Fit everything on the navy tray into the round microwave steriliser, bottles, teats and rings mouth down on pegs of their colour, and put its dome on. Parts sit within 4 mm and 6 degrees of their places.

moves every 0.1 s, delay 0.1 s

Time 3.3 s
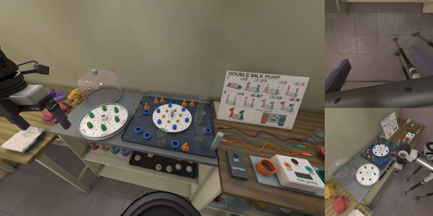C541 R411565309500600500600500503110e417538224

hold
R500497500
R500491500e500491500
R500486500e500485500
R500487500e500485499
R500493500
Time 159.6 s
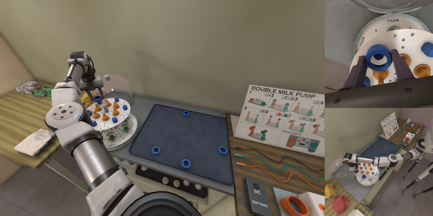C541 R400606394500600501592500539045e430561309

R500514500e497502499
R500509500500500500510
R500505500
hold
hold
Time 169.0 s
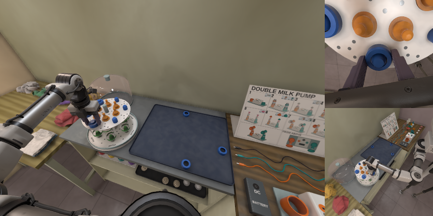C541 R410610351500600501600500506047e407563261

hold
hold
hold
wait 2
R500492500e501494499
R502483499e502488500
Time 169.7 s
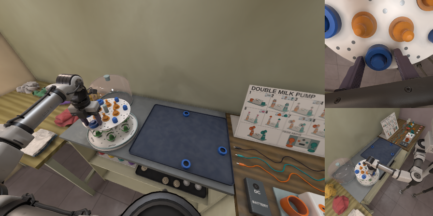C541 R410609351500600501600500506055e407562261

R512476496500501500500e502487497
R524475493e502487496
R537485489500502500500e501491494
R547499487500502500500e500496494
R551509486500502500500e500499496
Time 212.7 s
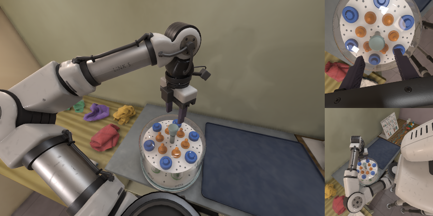C541 R506568324500600501555501416054e426536291

R499493496
hold
hold
hold
hold
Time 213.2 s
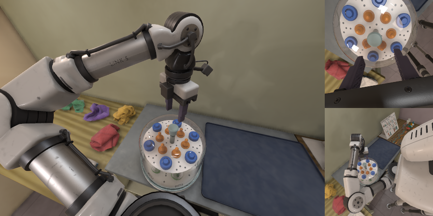C541 R506566323500600501555500416054e426536291

hold
hold
hold
hold
hold
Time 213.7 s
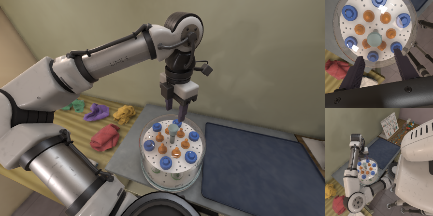C541 R506566323500600501555500416054e426536291

done
